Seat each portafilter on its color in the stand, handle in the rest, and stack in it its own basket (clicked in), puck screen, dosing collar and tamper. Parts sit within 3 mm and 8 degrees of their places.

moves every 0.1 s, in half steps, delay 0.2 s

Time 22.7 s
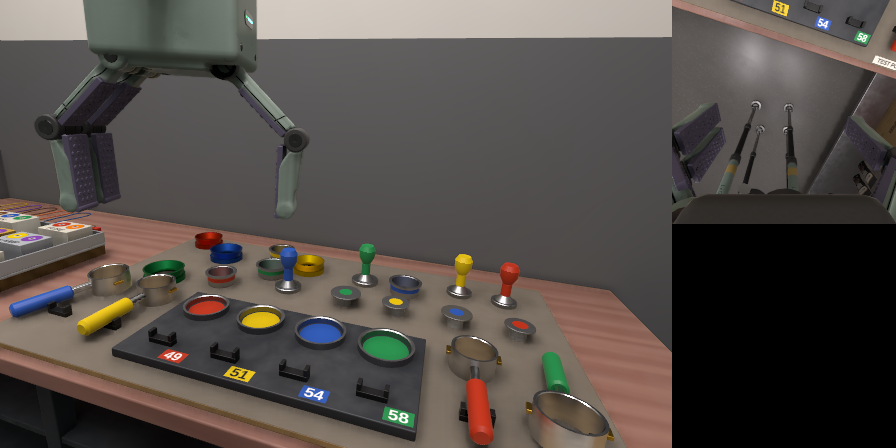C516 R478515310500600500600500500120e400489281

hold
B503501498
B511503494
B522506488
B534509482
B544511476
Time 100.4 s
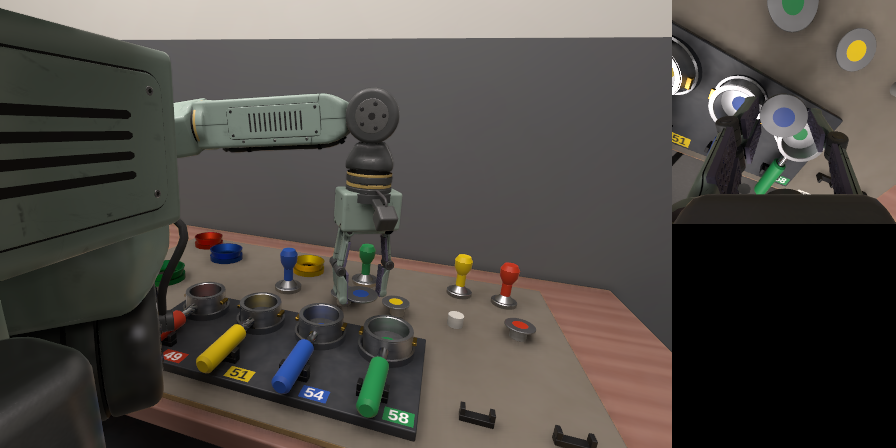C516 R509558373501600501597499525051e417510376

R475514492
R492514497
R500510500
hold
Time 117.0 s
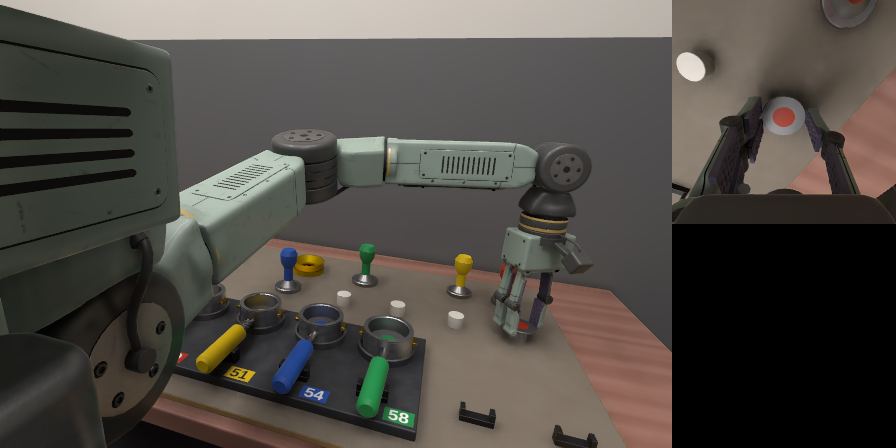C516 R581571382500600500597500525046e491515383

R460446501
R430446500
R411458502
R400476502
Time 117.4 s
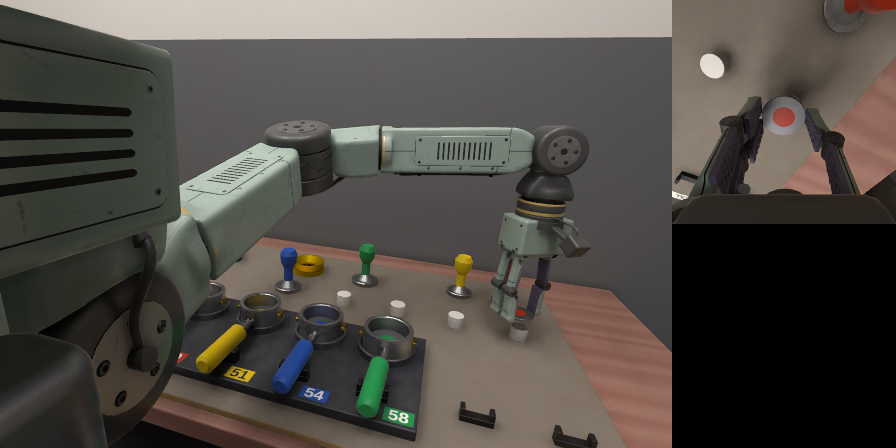C516 R575562382500600500597500525046e483509384

R394490502
R392498502
R392500502
R392500502
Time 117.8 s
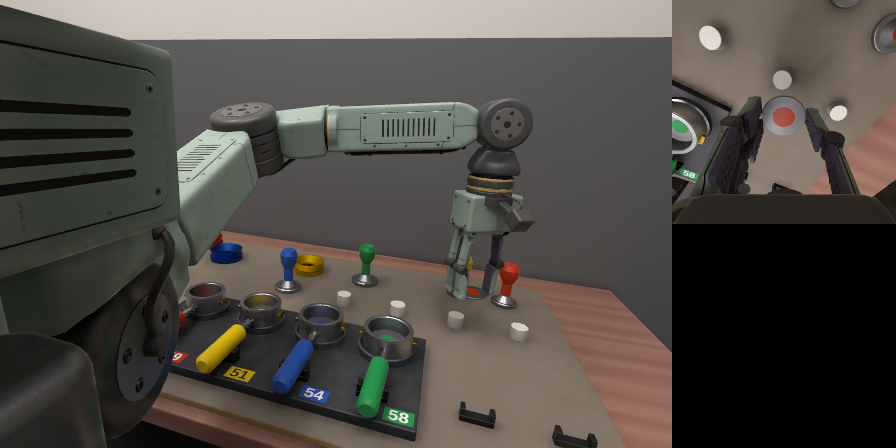C516 R554557382501600501597499525046e461507387

R392500500
R390502501
R392502502
R392500502
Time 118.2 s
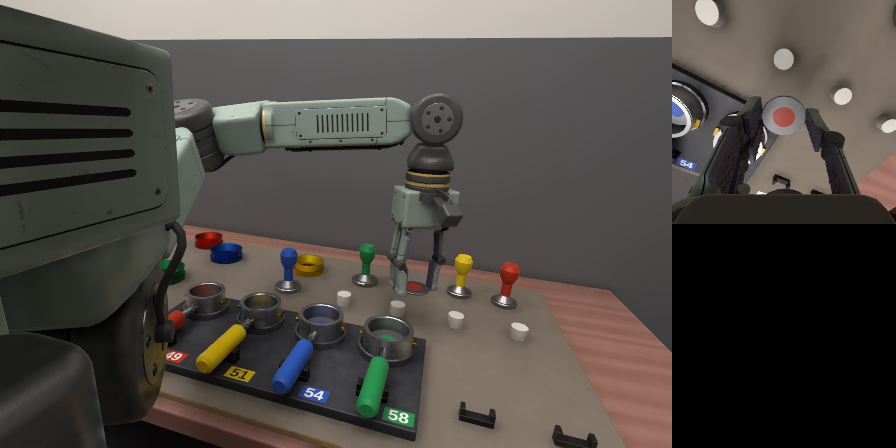C516 R531557383501600501597499525046e437508384

R390500501
R392500502
R394502502
R394502502e406502433
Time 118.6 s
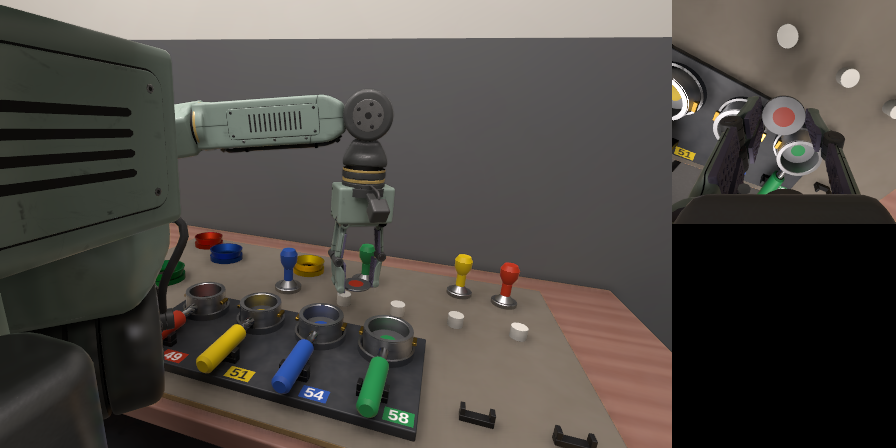C516 R507557383501600501597499525046e415511375

R390500501e409490419
R394498500e417502420
R392500502e422500411
R394502502e427492402
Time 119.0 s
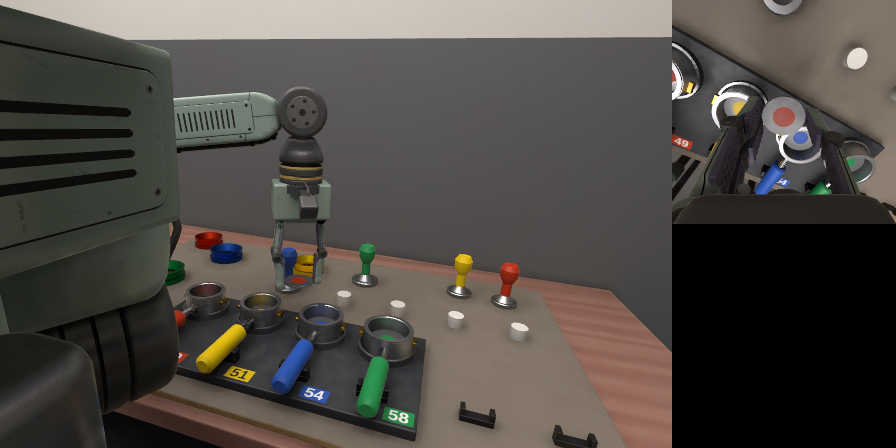C516 R484557383501600500597499525046e395513359

R397502499e441504411
R401504500e450504411
R425508502e467490428
R451512501e482490452
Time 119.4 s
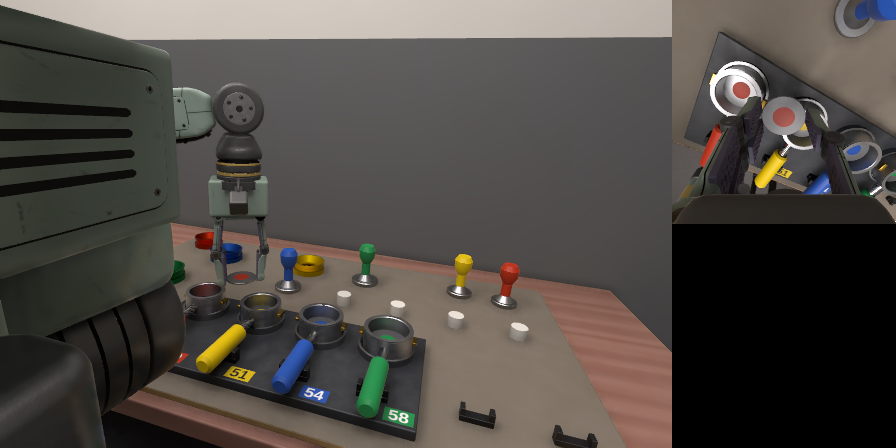C516 R461558383501600500597499525046e381513339

R475514500
R494514500
R502510501
hold
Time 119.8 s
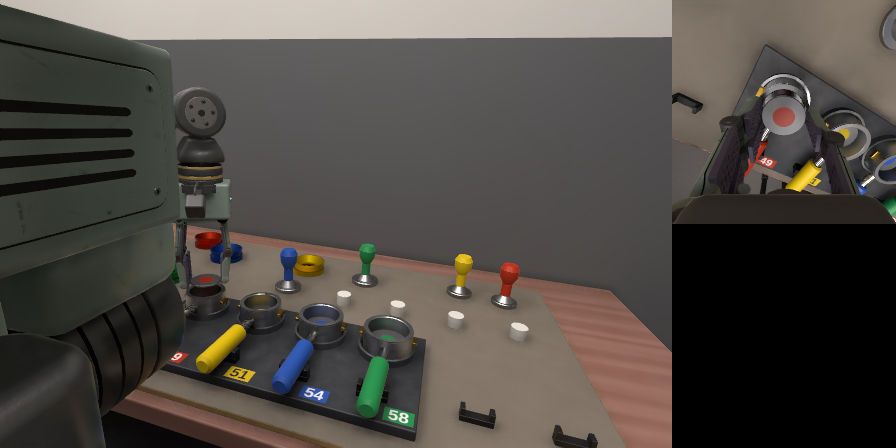C516 R452560383501600500597499525046e378513332

R500500500
hold
hold
R500504500
R500510500
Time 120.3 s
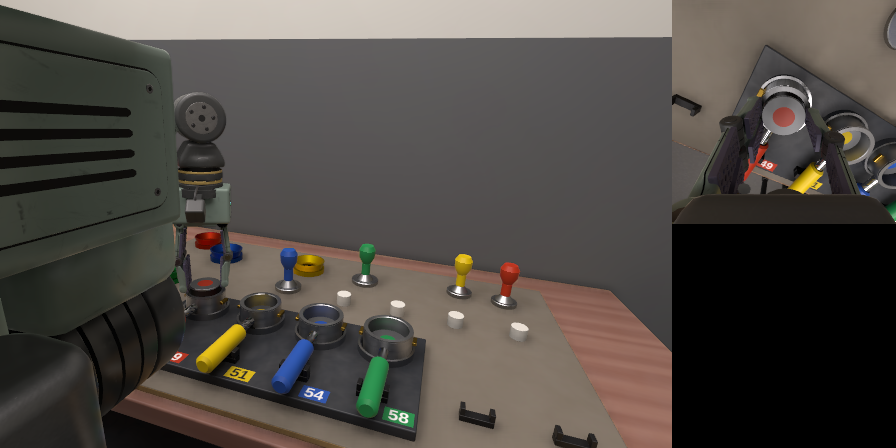C516 R452561383500600500597500525046e378513332

R500510500
R500506500
hold
R500502500500500500506
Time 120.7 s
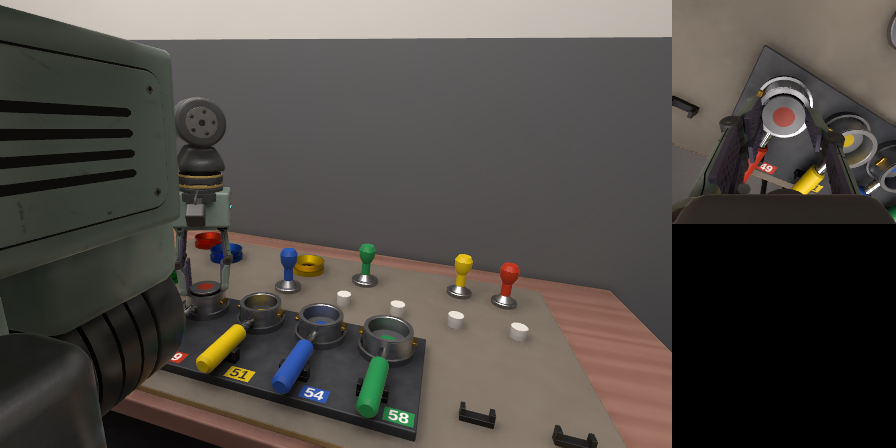C516 R452563383500600500597500525046e378514332

hold
R500500500
hold
hold
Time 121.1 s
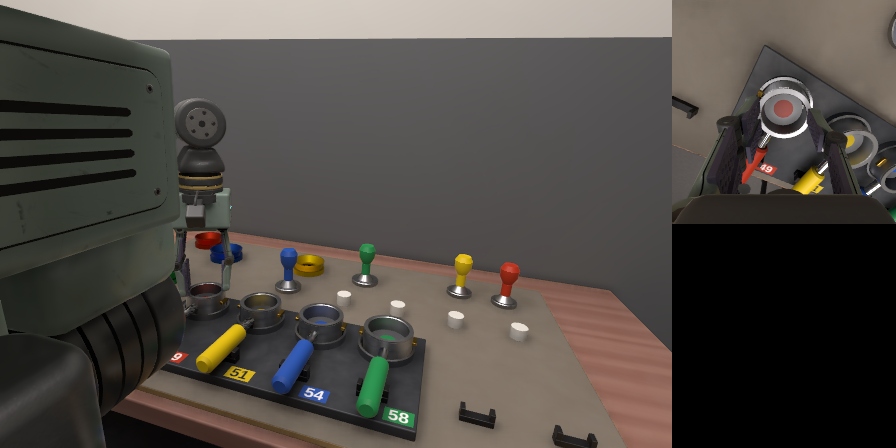C516 R452563383500600500597500525052e378514332

hold
R494492519
R486484542500498500527
R477486568
R470490591500498500500
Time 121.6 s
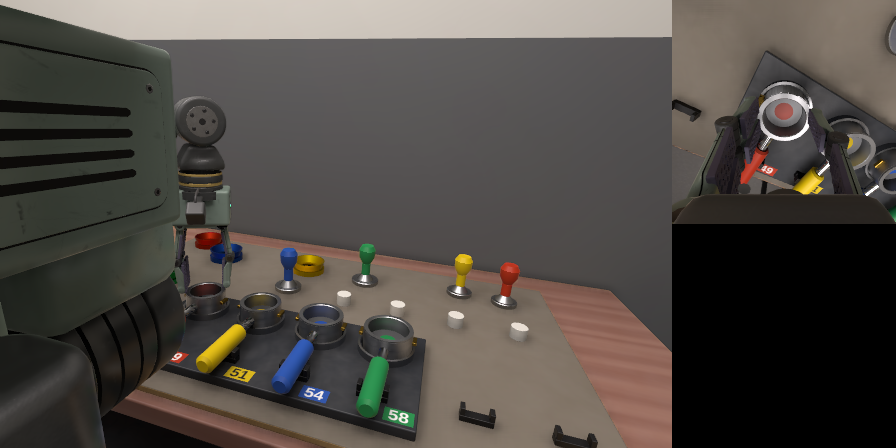C516 R451561387500600500597500525053e379513334

R466496602500496500500
R464498606
R465500604502498501500
R463500604502496501500
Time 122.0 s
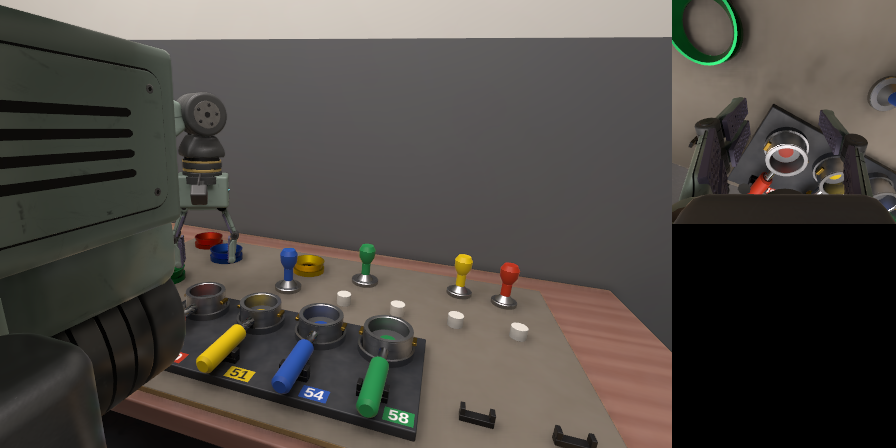C516 R443560409501600499596500527079e383514343

R463500606
R465500604502498501500
R465500604504496501500
R464502606
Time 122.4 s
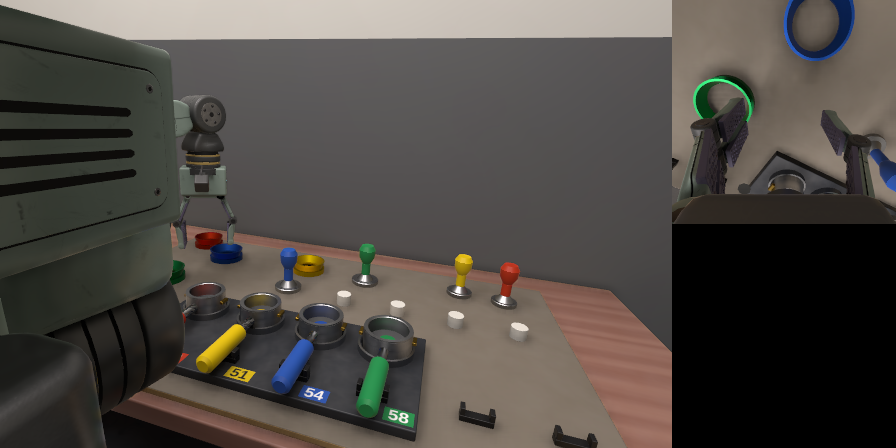C516 R436560431501600499596499529079e391515355

R464502606
R464502608502496501500
R466506602
R471510594
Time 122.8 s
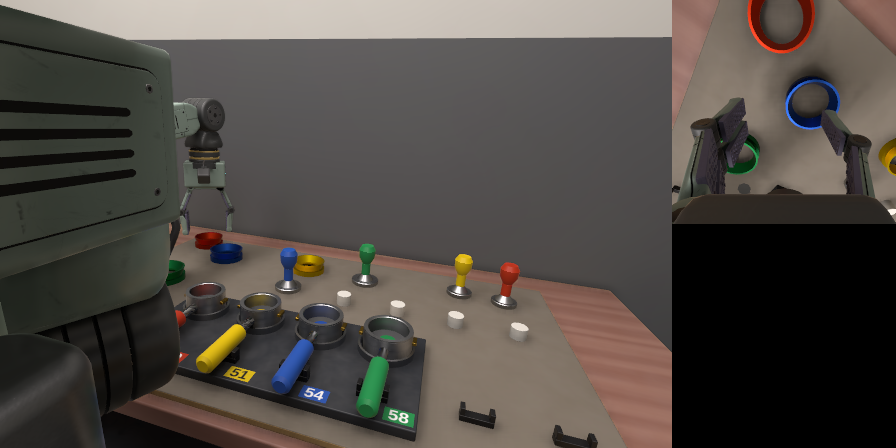C516 R428560454501600499595499531079e404516369

R478518571503498503500
R485526546
R492522525
R497508509
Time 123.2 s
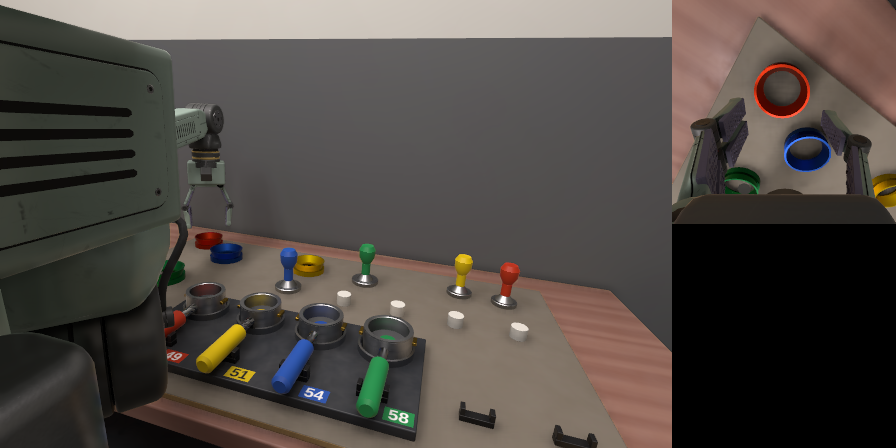C516 R423564469501600499594500533079e421519381

hold
hold
R497514501
R497526503
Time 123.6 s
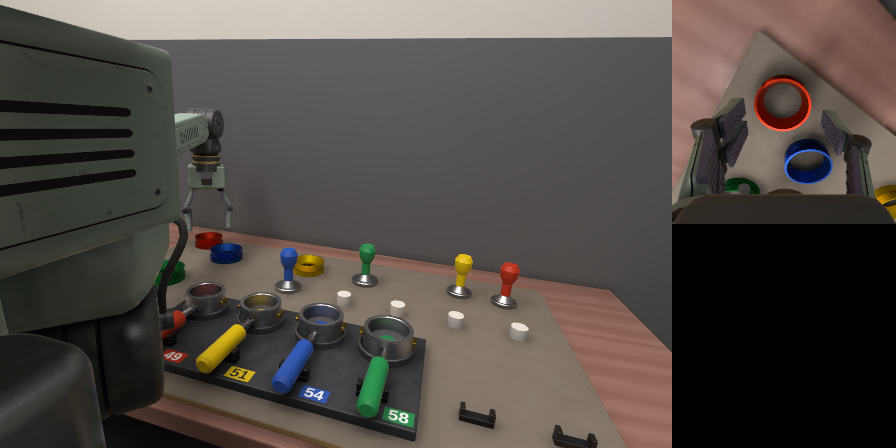C516 R422565470500600500594500533079e422519381

R497532503
R500526500
R500518500
R500508500
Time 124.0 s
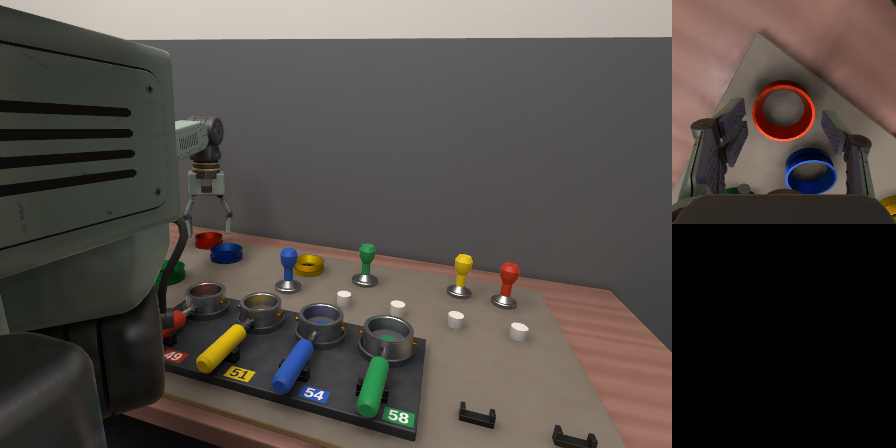C516 R422571471500600500594500533079e421522381

R500502500
hold
R498500499500500500485
R500500500
hold
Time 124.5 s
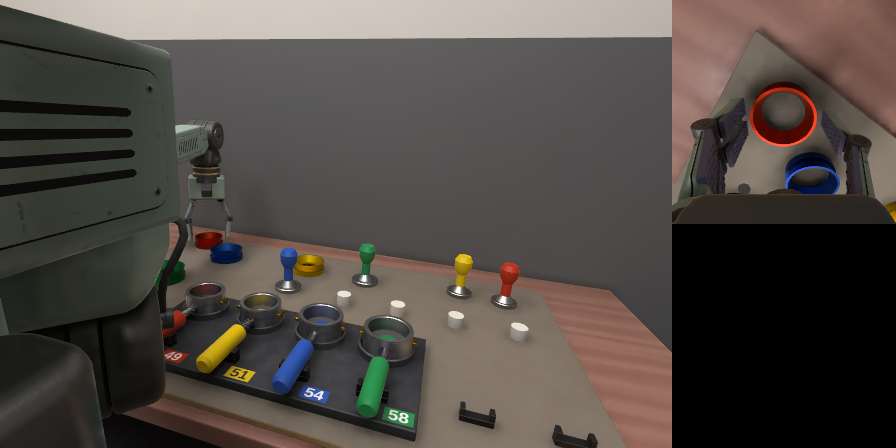C516 R422572471500600500594500533079e420522381

hold
hold
hold
R500496500
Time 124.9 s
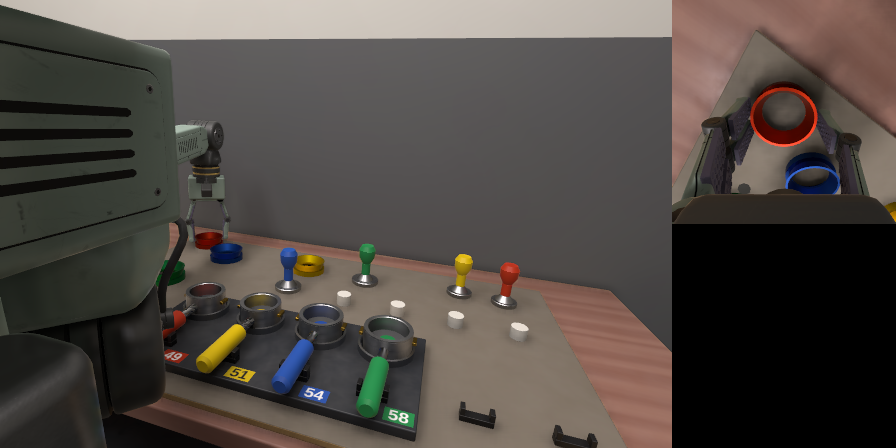C516 R422572471500600500594500533067e421522381

R501480498
R503458492
R510436472
R517426451
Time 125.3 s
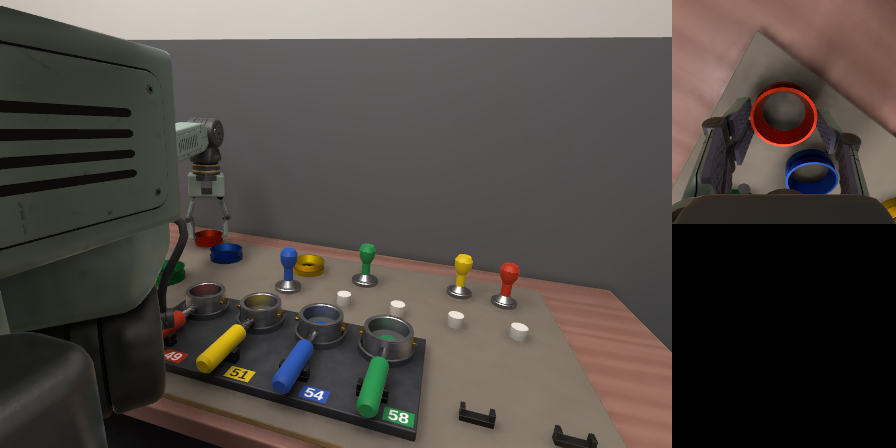C516 R422568470500600500594500533067e421520381

R524438428
R530458409
R534480399
R534490398
